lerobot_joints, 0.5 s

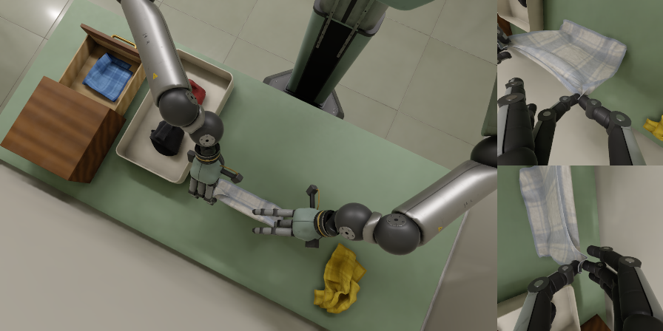R joints 58 37 -71 95 -56 -39 125, 638 -119 1008, 50 18 -85, 87 -4 50, 0, tips 0 -7 142, 23 19 146, 0 10 143, -23 20 146. L joints 47 34 -48 87 -65 -26 41, 636 103 1016, 34 -43 -84, -19 84 -51, 0, tips 0 6 142, 23 -89 140, 0 -6 148, -23 -78 145. Torso joints 909. Base. Camera 622 -5 1783, -12 -6 -99, -46 89 0
{"right_j1.pos": 58.0, "right_j2.pos": 37.2, "right_j3.pos": -71.3, "right_j4.pos": 95.4, "right_j5.pos": -56.2, "right_j6.pos": -39.1, "right_j7.pos": 125.0, "right_grip.pos": 0, "right_thumb_x.pos": 0.0, "right_thumb_y.pos": -7.0, "right_thumb_z.pos": 142.1, "right_index_x.pos": 23.0, "right_index_y.pos": 19.4, "right_index_z.pos": 146.4, "right_middle_x.pos": 0.0, "right_middle_y.pos": 9.9, "right_middle_z.pos": 143.1, "right_ring_x.pos": -23.0, "right_ring_y.pos": 20.3, "right_ring_z.pos": 146.5, "left_j1.pos": 46.8, "left_j2.pos": 33.7, "left_j3.pos": -48.1, "left_j4.pos": 87.2, "left_j5.pos": -65.2, "left_j6.pos": -25.5, "left_j7.pos": 41.5, "left_grip.pos": 0, "left_thumb_x.pos": 0.0, "left_thumb_y.pos": 5.9, "left_thumb_z.pos": 142.4, "left_index_x.pos": 23.0, "left_index_y.pos": -88.7, "left_index_z.pos": 140.2, "left_middle_x.pos": 0.0, "left_middle_y.pos": -5.5, "left_middle_z.pos": 148.2, "left_ring_x.pos": -23.0, "left_ring_y.pos": -78.1, "left_ring_z.pos": 145.3, "t1.pos": 909.2, "forward.pos": 0.0, "left.pos": 0.0, "turn_left.pos": 0.0}

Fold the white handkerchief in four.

{"right_j1.pos": 58.0, "right_j2.pos": 37.2, "right_j3.pos": -71.3, "right_j4.pos": 95.4, "right_j5.pos": -56.2, "right_j6.pos": -39.1, "right_j7.pos": 125.0, "right_grip.pos": 0, "right_thumb_x.pos": 0.0, "right_thumb_y.pos": 3.0, "right_thumb_z.pos": 137.1, "right_index_x.pos": 23.0, "right_index_y.pos": 19.8, "right_index_z.pos": 146.4, "right_middle_x.pos": 0.0, "right_middle_y.pos": -3.7, "right_middle_z.pos": 136.7, "right_ring_x.pos": -23.0, "right_ring_y.pos": 20.2, "right_ring_z.pos": 146.9, "left_j1.pos": 46.8, "left_j2.pos": 33.7, "left_j3.pos": -48.1, "left_j4.pos": 87.1, "left_j5.pos": -65.2, "left_j6.pos": -25.5, "left_j7.pos": 41.5, "left_grip.pos": 0, "left_thumb_x.pos": 0.0, "left_thumb_y.pos": -15.6, "left_thumb_z.pos": 129.2, "left_index_x.pos": 23.0, "left_index_y.pos": -89.5, "left_index_z.pos": 139.9, "left_middle_x.pos": 0.0, "left_middle_y.pos": 35.9, "left_middle_z.pos": 115.9, "left_ring_x.pos": -23.0, "left_ring_y.pos": -78.0, "left_ring_z.pos": 145.4, "t1.pos": 909.2, "forward.pos": -0.2, "left.pos": 0.0, "turn_left.pos": 0.0}
